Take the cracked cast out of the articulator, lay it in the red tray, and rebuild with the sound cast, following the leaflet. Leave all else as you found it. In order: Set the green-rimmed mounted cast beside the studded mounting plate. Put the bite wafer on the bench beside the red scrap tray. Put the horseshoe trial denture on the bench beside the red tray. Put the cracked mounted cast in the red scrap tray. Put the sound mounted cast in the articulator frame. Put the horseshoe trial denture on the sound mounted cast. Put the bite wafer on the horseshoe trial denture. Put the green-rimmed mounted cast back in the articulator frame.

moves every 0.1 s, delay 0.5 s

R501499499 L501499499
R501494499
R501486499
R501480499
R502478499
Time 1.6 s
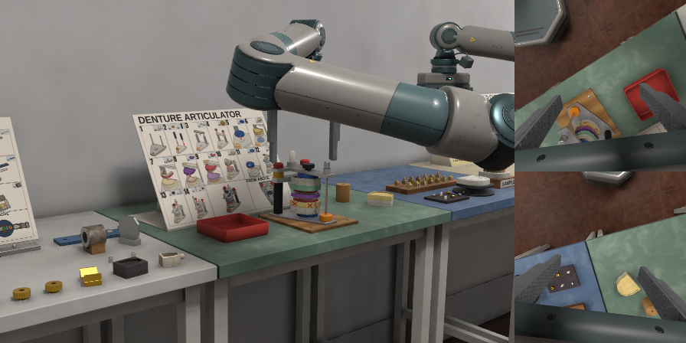C510 R621550668500600500403500475128e704496656 L525553599500600500403500475128e501504520

R502483499
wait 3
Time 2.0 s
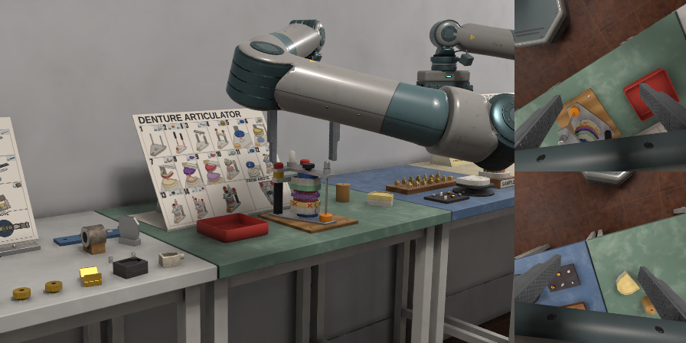C510 R621548668500600500403500475128e704496655 L525553599500600500403500475128e501505520

hold
hold
hold
R502498498
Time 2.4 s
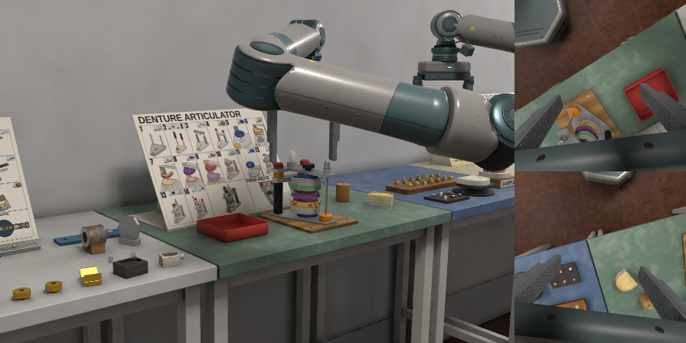C510 R621543668500600500403500475128e703493654 L525553599500600500403500475128e501505520

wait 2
R502498499
hold
R502499499
hold
B503503504
B509511516
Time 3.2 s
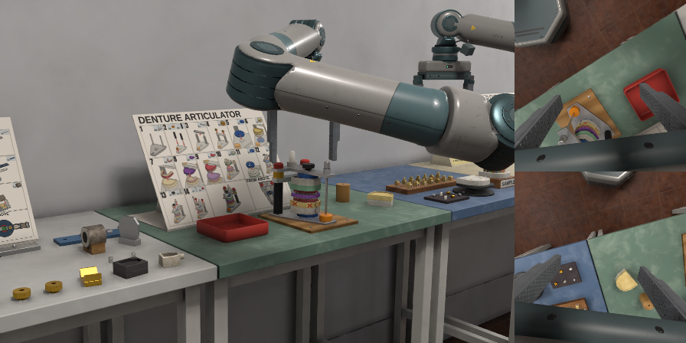C510 R621543668500600500403500475128e703492654 L525553599500600500403500475128e501505520

B518522531
B526532545
L496502500 B532541556
B536547563
B538549566
B536547566
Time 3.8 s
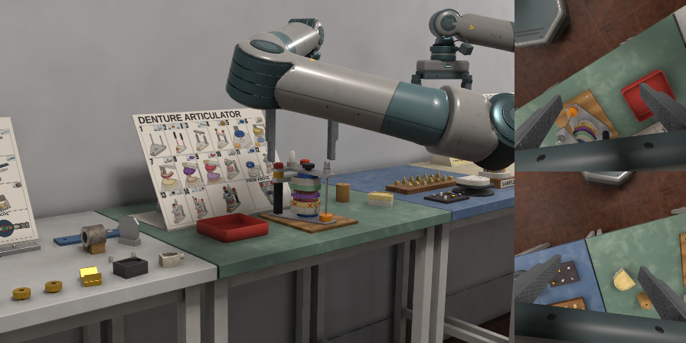C510 R617542668500600500404500473128e699492656 L523553597500600500404500473128e499504518

B533544561
B529537552
B523528540
B514518526
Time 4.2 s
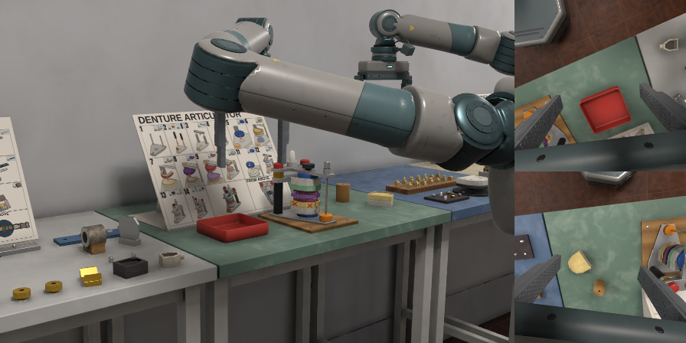C510 R581543667500600500408500460128e658493667 L497554585500600500408500460128e483504499

hold
hold
hold
hold
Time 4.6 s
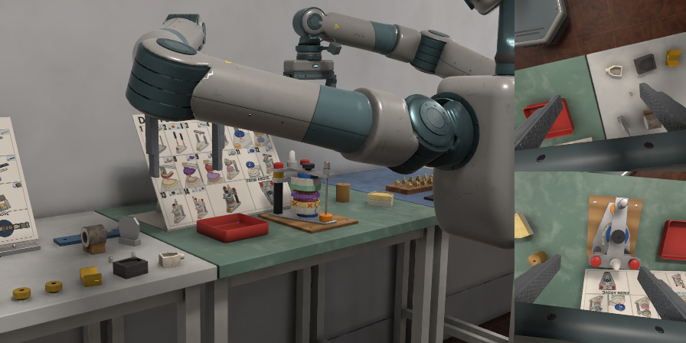C510 R528543655501600500418501443128e611492671 L462554557501600500418501443128e468505475

hold
hold
hold
hold
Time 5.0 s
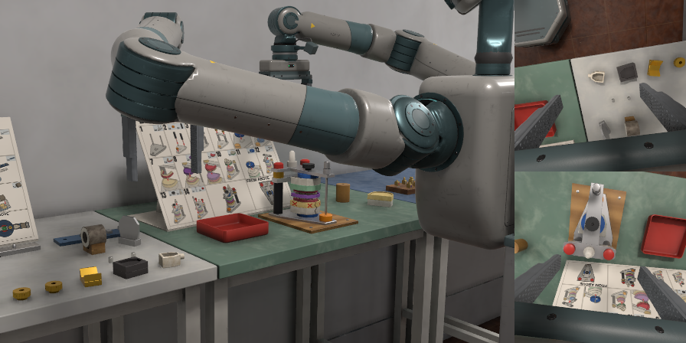C510 R518543651501600500421500439128e599492671 L456553550500600500421500439128e465504468

hold
hold
hold
hold
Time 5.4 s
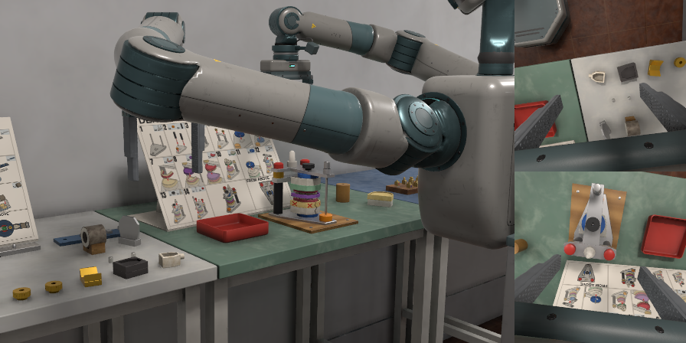C510 R517543651500600500421500439128e598493671 L456554551500600500421500439128e465504468

R503500499500500500460 L503499501500500500460
R508505496500500500460 L508500507500500500460
R515512491500500500475 L515501516500500500463
R524522485 L525503528
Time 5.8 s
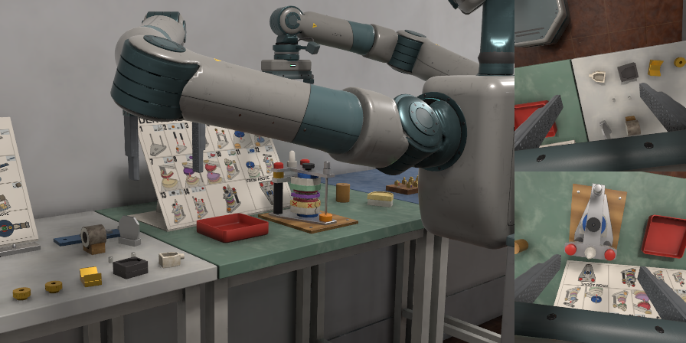C510 R518543652500600500421500439128e599492671 L456553551500600500421500439128e465504468

R531530480 L534505539
R534534479 L542507547
R532533480499499500500 L545508552
R524528484 L547508554
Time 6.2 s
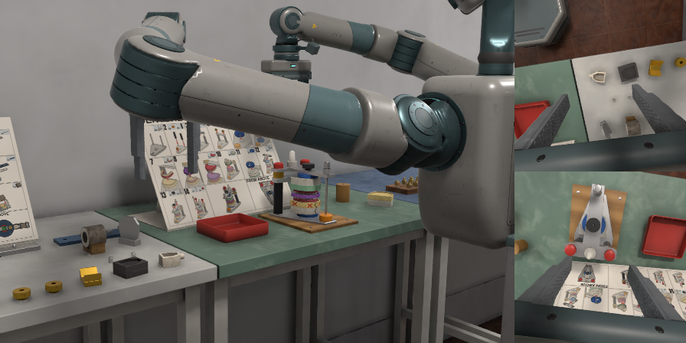C510 R518543651500600500421500439092e599493671 L456553551500600500421500439104e465504469

R516522489 L547509554501499500500
R509513494500500500500 L547509554
L546510552
L542510547
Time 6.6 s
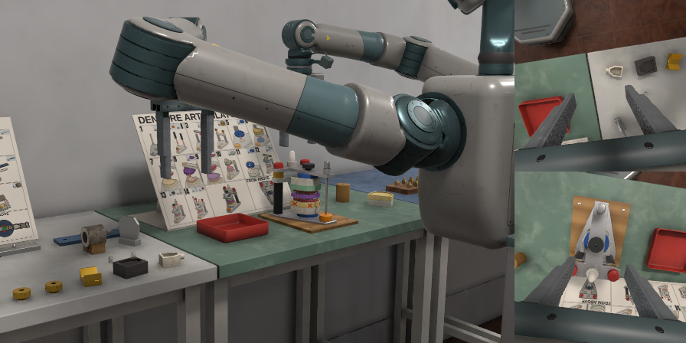C510 R525551646500600501421500439082e605497676 L464555561500600499421500439082e463496479

L536511540
L527511530e505492541
L519510521
L511507512
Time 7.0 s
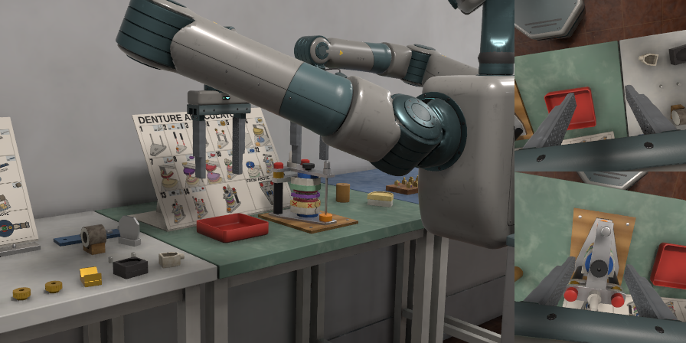C510 R533561641500600500421500438082e608501680 L482559581499600499421499438082e462486499

hold
hold
hold
hold
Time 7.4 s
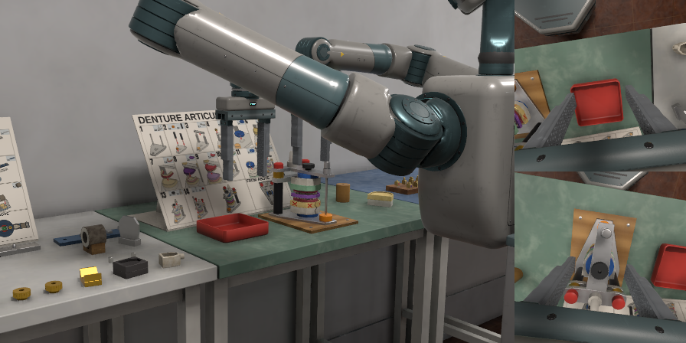C510 R533561641500600500421500438082e609501680 L494563596499600499421499438082e463481518

hold
L502498499
hold
hold
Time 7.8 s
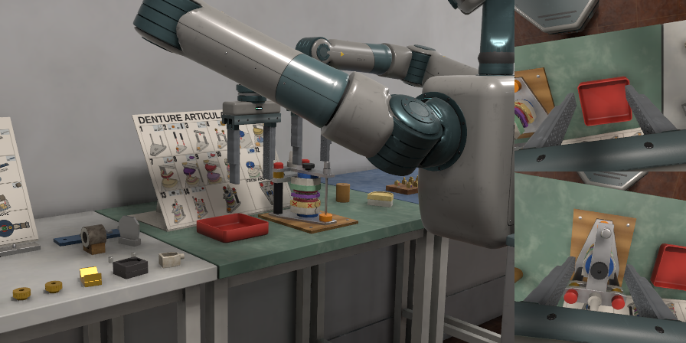C510 R533561641500600500421500438082e608501680 L497565599500600500421500438082e464481522

L502498500
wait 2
R501509500
R501520500
R502533500
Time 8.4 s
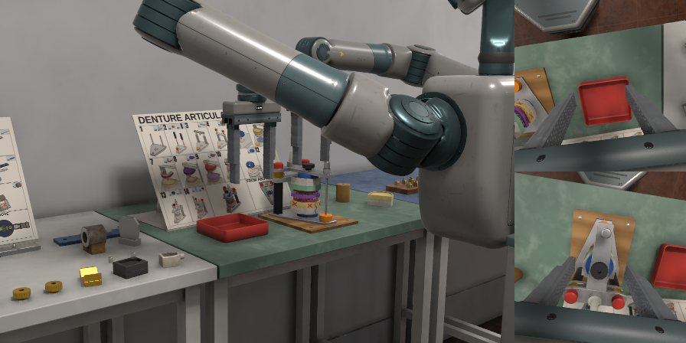C510 R533561641500600500421500438082e609501680 L497565599500600500421500438082e464481522

R502538500e500520505
R502535500500499500500e499519504
R502526500
R501515499
hold
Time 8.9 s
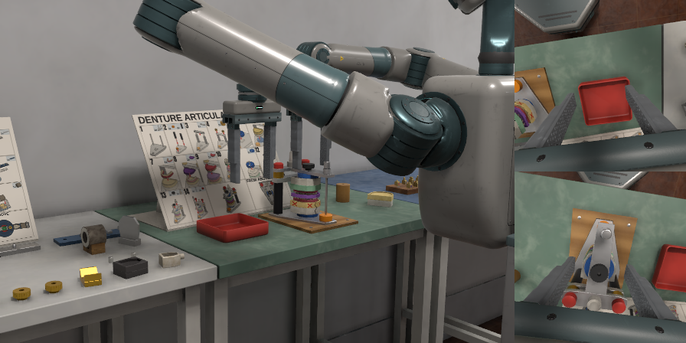C510 R533564641500600500421500439082e608503680 L497564599500600500421500438082e464481522

R501501500
R501499500500500500460
R502499500500500500460
R502499500500500500460
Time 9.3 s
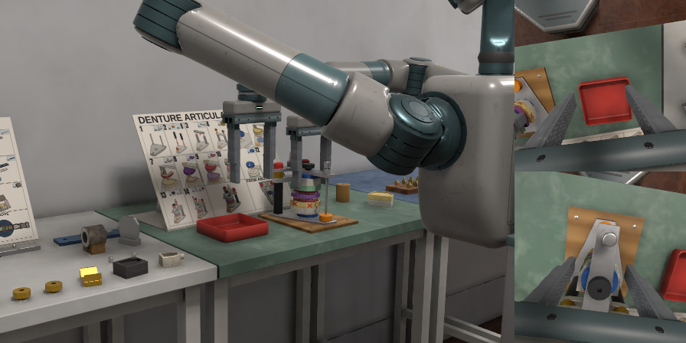C510 R533577641500600500422500438082e608509681 L497564599500600500421500438082e464480522

R502499500500500500490
R502499500500500500490
R501495500500500500490
R501491500
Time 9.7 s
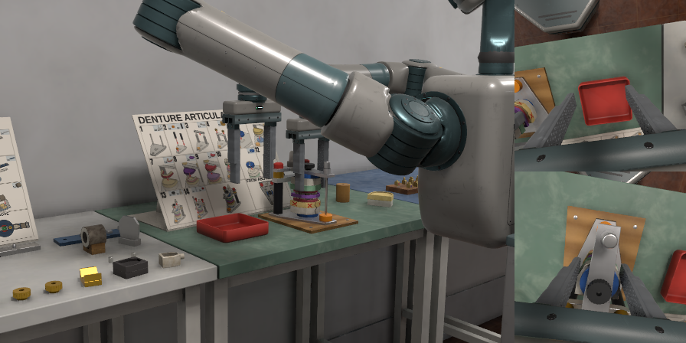C510 R533578641500600500422500438065e608510681 L497564599500600500421500438082e464480522

R501483500
R502477499
R507474500
R515474501 L502499500
R529477503 L507500506
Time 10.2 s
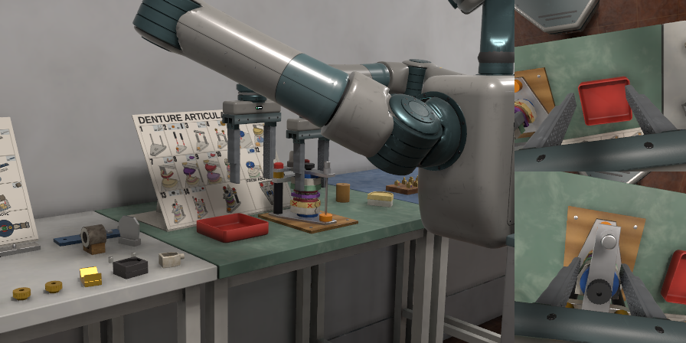C510 R533577641501600500422500438065e608510682 L497565599500600500421500438082e464480522

R542481504 L513501514
R554486506 L522502525
R562488507e553495516 L530504535
R566488507e558495515 L537505543
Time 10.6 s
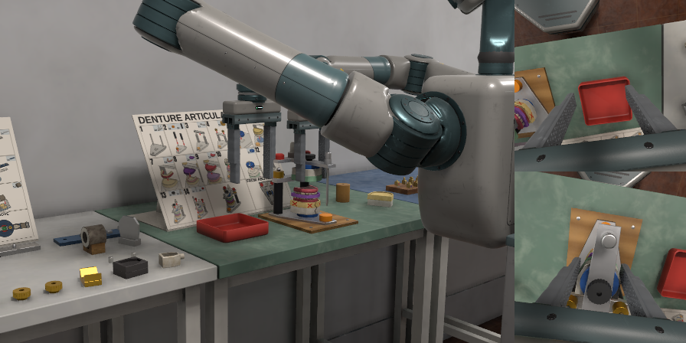C510 R534571641500600500422500438065e608507681 L497564599500600500421500438082e464480522

R568489506e561497513 L540506548
R568489506e562498510 L542506550
R567492506e564501508 L543507551
R563503506e562507506 L542508550
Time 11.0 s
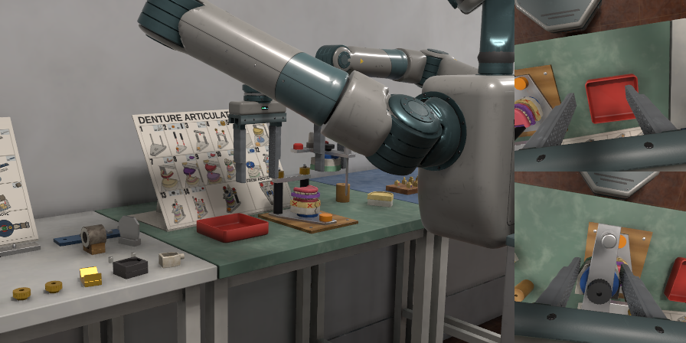C510 R548565643500600500422500438065e619504685 L501565604500600500421500438082e465479528

R556519505e554517505 L540509547
R539538503e538527506 L535509542
R522553501e521535507 L529509535
R508559499e506540507 L521509525
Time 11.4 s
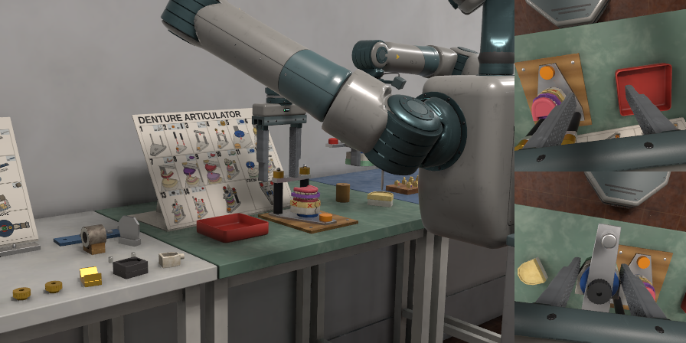C510 R571562645499600500422500438065e640502689 L514567621500600499421499438082e471477548

R502560498500501500500e500539505 L514509517
R500552497e499535504 L507506508
R500543497e498530502 L504503503
R500531498e499521501
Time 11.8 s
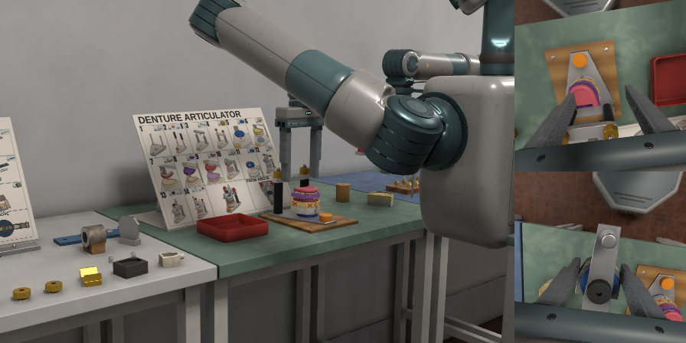C510 R588570647500600500422500438065e659507691 L528571637499600499421499438082e482478567

R501522498
R500511499
hold
hold
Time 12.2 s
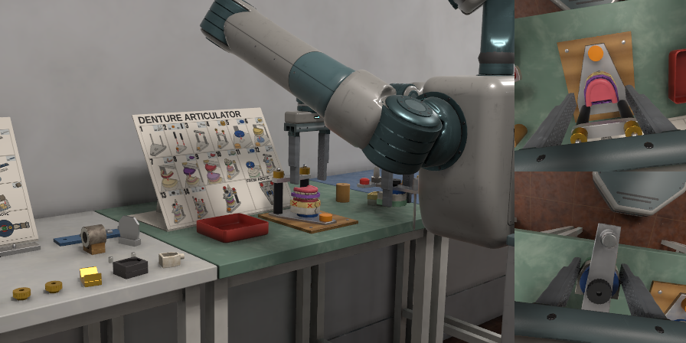C510 R589591647500600499421500438065e660520693 L532574643500600500421499438082e487480576

hold
hold
hold
L499499498
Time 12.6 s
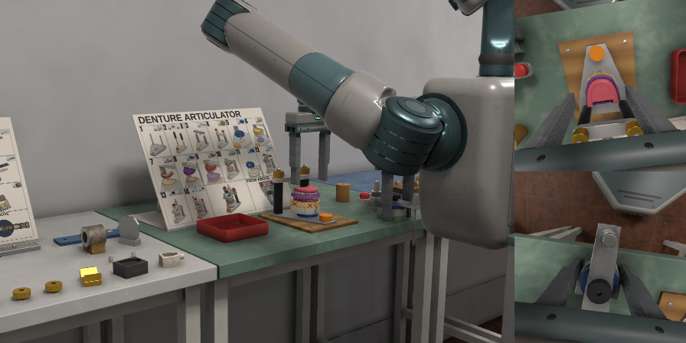C510 R589598647500600499421500439065e660526693 L533574643500600500421500438082e487480576

L498499497
hold
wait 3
L500509499
L500518499e499509507
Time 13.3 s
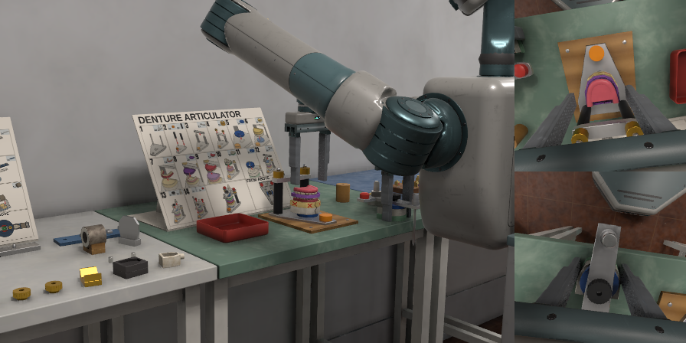C510 R589598647500600500421500439065e660526694 L532574643500600500421500438082e487481576

L500523499e499511509
L500521499e499511508
L500514499e499509505
Le499506503
hold
